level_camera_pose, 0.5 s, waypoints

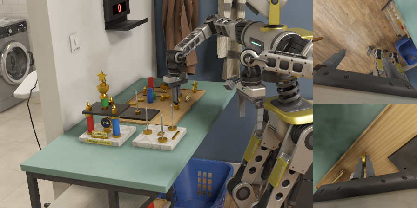R 60 732 2109, 0 100 0, -81 0 -59, 7. L 274 564 1386, 0 100 0, -26 0 96, 110. Base. Camera 793, -2 34 94, 100 5 0
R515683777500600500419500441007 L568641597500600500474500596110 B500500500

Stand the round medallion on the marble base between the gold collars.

R513673770500600501414500449000
